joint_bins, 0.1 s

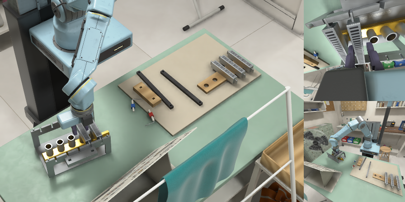R joints 5 44 -41 89 12 70 -63, 540 -284 94, -1 0 -100, -21 -98 0, 27. Torso joints 518. Camera 1408 -803 1369, -48 45 -75, 66 75 3

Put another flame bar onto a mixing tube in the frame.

126 126 125 126 126 133 127 96 128
